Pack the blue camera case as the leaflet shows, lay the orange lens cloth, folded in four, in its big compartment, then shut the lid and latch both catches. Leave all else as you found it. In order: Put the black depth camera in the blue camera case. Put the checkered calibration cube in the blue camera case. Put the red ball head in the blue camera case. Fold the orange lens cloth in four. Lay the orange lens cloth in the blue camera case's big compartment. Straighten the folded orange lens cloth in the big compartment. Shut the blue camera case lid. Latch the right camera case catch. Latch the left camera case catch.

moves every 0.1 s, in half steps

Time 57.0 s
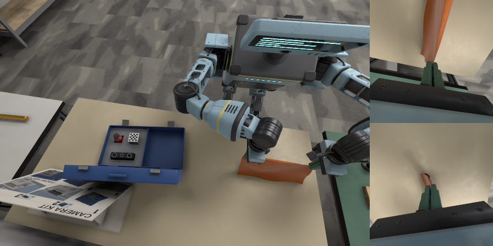C560 R559677310500600500517500599002e498636355 L621676300500600499517501598002e689636333

R511544567 L511544569
R510546563 L511546565502500500500
R510550559 L510550559e528518512
R507550556 L509550557e526514512
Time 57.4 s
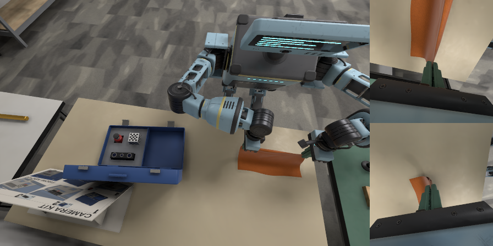C560 R561687324500600500517500599002e493640357 L623686313500600500517500599002e696640336

R507548556 L509548555
R509548555 L509548555
R509548555 L509548555
R509548555 L509546553
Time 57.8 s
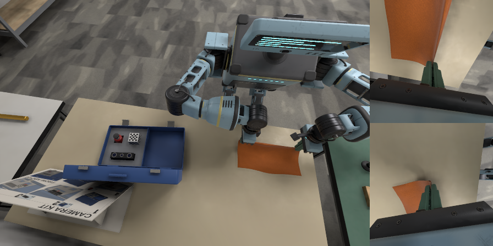C560 R563698336499600500517500599002e490645358 L625696325500600500517500599002e701644339

R505540546 L507538545
R503528532500500500524 L507528531500500500524
R503514516 L505516515
hold
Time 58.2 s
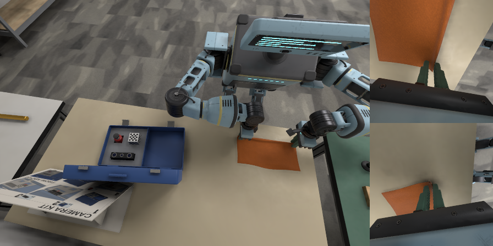C560 R564704343499600500517500599009e490649358 L627703332500600499517501599014e704647340

hold
hold
hold
R500486500500496500500 L498484502502502500500
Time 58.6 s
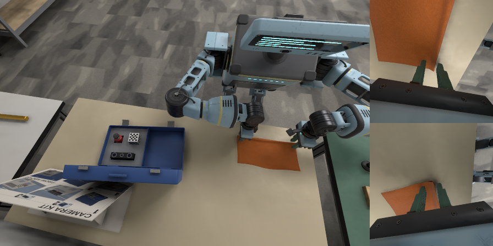C560 R564704343499600500517500599026e490649358 L627703332500600500517500599026e703647340

R500470502502494500500 L498470500502506500500
R505458503500488500500 L495458495500514502500
R511454504500480500504e508470499 L492456489500522502504e493474495
R515464504500472502500e515474493 L487466482502528502500
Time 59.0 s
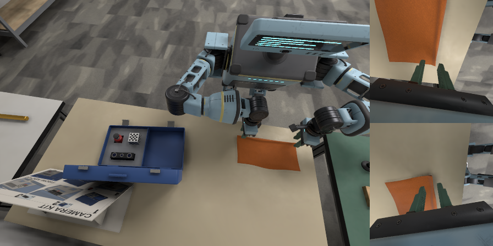C560 R566696344499600500508500600028e491644358 L626695332499600500527500596030e703644340

R517476503498466502504e521482493 L484478474503534504500
R521484505499464504500 L483486470503536504500
R523484504499464504503 L481488469503536504505
R523490506501462504500 L481494473503536504500
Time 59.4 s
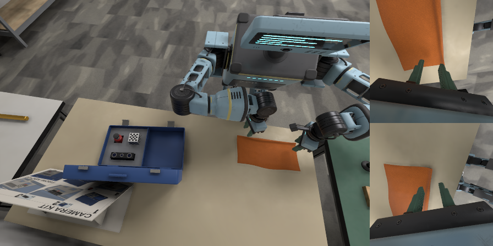C560 R570692345497600499481500598035e496641355 L622691326498600503551498586035e699642337

R523486504498462502503 L479488471501538504503
R523488504498464502500 L479488471501538504500
R523490502499464504500 L479490473503536504503
R522492500499464504500 L478494477503536504500
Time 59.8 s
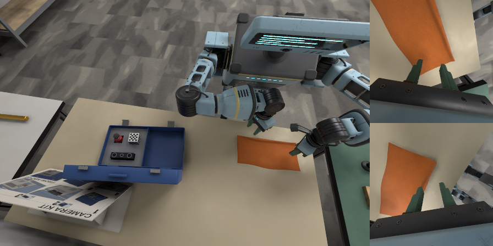C560 R575689345495600497452500588038e501640353 L617688319496600506575499566041e694643335

R524494498497464505505 L474496480503536504500
R526496496497462505500 L473498482503536504500
R525498494496462503500 L471500484503536504503
R527502492496464503500 L468504489503536504500
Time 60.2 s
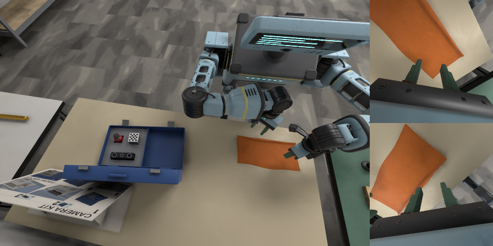C560 R581688344494600493429500571043e507639351 L611688315496599510590499543044e687644331

R528506487496464503503 L464506492504536501500
R530510483496464503500 L463508496504536501500e457500485
R529514481496464501500e525502494 L462510500504538501503
R529514481496464501500 L460512501502538502500
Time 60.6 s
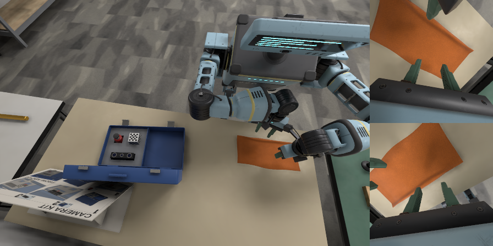C560 R586690341494599489415500552046e513640349 L603690315498599514598499520047e678645328

R529512481494462501503 L458512501502536502500
R529516479494462503500 L460514503504536501500
R529516479496464503500 L462512502504534501503
R524512484496472501500 L468510501504528501500
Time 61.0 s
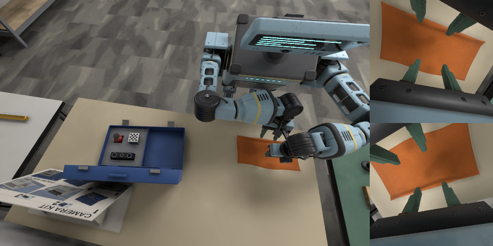C560 R593694336496599485403500524049e518641348 L594693315502598517600500490050e668647326

R516508489496480501500 L476508502502520502500
R507504495498490500500 L488504502500512502500
hold
L500500500500500500500
hold
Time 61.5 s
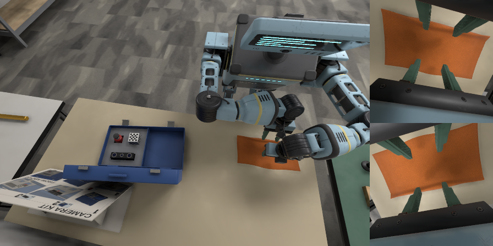C560 R595694335497599483401500517049e520642348 L592693316503598518599500483050e664648325

R500502500 L500502500
R500510498500498500500 L500510498
R500520498 L500520498500498500500
R499532496 L501530496
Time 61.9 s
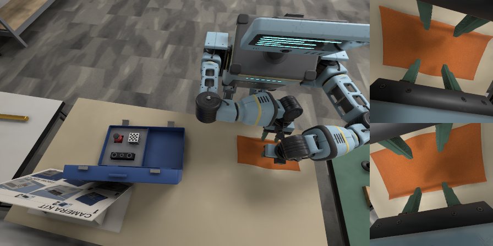C560 R595697335497599483401500516049e520643347 L591695315503598518599500483050e664649325

R499538496500498500500 L501536496500498500497
R499534496 L501536496
R499526496 L499526496e502506500
L500514498
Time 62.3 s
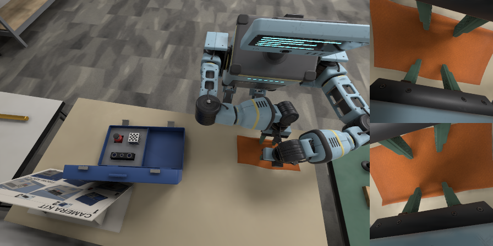C560 R595704334498599483401500515049e520648347 L592703314503598518599500484047e664652325

R500504500
L500500500
hold
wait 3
R500502500 L500504502
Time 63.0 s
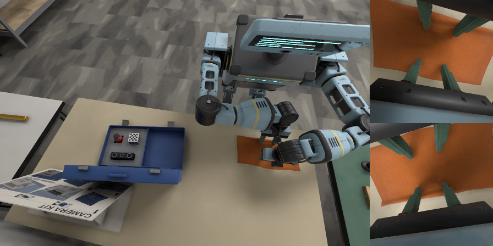C560 R595704334498599483401500515049e520648347 L592703314503598518599500484047e664652325

R500506498 L500506502
R500508498 L500508502
R500506498 L500508500
R500506500500500500497 L500506500
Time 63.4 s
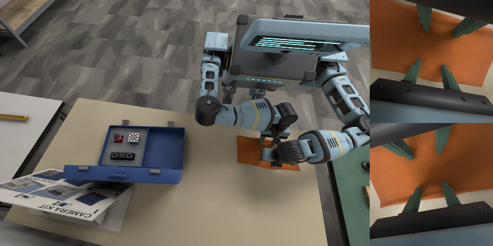C560 R595706334498599483401500515049e520649347 L592705314503598518599500484047e665653325

R500506500500500500496 L500506502
R500506500 L500508502
R500506498500500500503 L502508502500498500500
hold
